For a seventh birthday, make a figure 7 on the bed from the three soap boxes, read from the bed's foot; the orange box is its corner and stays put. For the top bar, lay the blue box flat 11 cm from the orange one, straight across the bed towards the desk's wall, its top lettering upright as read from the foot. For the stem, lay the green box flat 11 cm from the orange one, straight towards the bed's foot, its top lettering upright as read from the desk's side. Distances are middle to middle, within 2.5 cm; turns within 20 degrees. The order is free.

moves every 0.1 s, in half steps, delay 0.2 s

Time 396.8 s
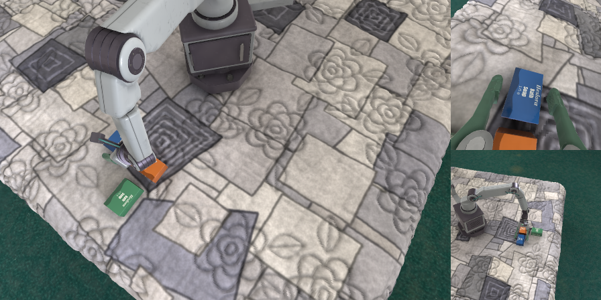C570 R415663315439567542556500583084

R527426483
R520442487501500502500
R513460491
R508476493500500500500
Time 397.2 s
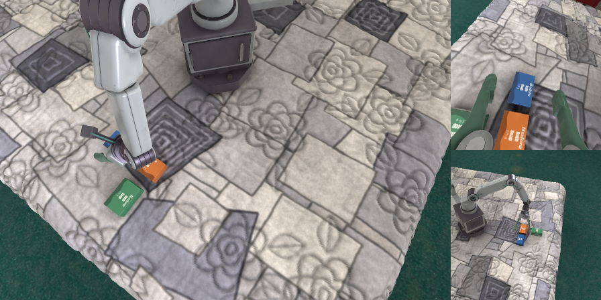C570 R421646311438567541556500583100

R504490498
hold
R500500500
hold
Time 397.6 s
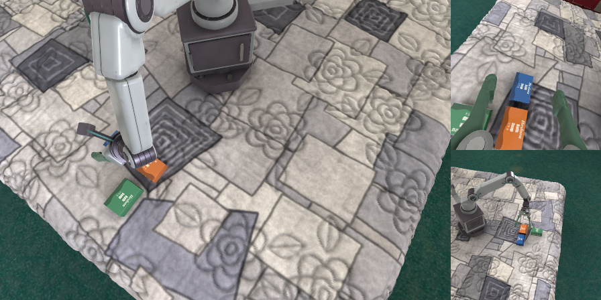C570 R422642310438567541555500583100

hold
hold
hold
hold
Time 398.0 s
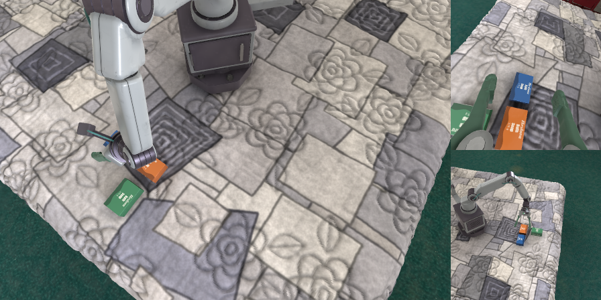C570 R422642310438567541555500583100

hold
hold
hold
hold
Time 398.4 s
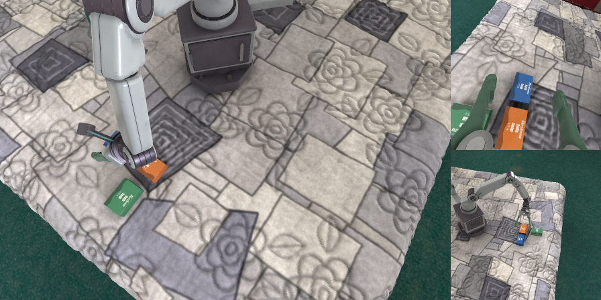C570 R422642310438567541555500583100

done
